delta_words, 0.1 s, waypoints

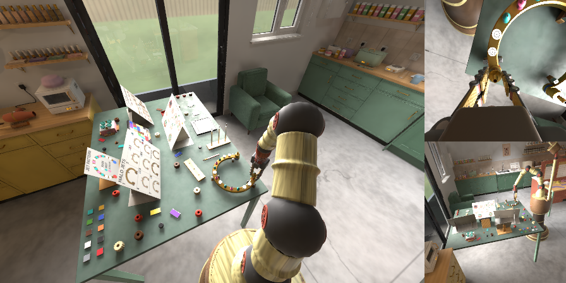R 272 861 539, 0 100 1, -75 0 67, 32. Base. Camera 950, 0 72 70, 100 0 0

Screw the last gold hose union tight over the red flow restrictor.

R down 2 close 31 B500500500
